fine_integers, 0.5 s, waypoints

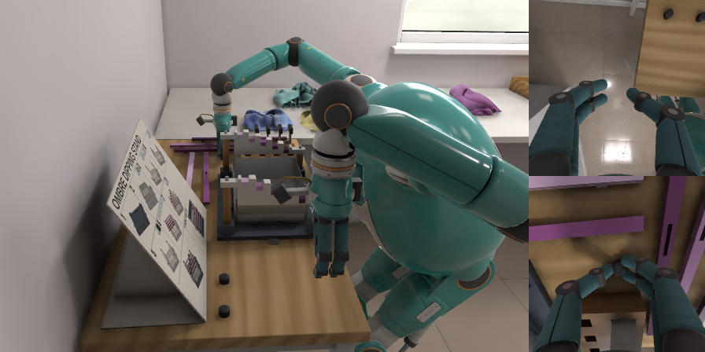R 491 -356 19, 0 0 -100, 1 -100 0, 10, tips 0 -13 144, 12 14 146, -12 14 146. L 334 512 226, 0 1 -100, 2 -100 -1, 26, tips 0 22 145, 12 -21 147, -12 -21 146. Base. Camera 475 1084 648, -8 -89 -44, -100 7 3
49071,-35614,1910,-31409,-104,31,1030,0,-1315,14449,1152,1400,14611,-1152,1449,14613,33387,51171,22643,-31362,-255,-54,2642,0,2238,14544,1151,-2129,14671,-1151,-2100,14644,0,0,0

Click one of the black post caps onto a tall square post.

48934,-33468,6196,-31493,-104,-3,0,0,1079,13154,1151,-532,13771,-1152,-548,13715,33388,51170,22643,-31362,-254,-54,2661,0,2186,14537,1151,-2140,14666,-1151,-2049,14644,-7,-5,0
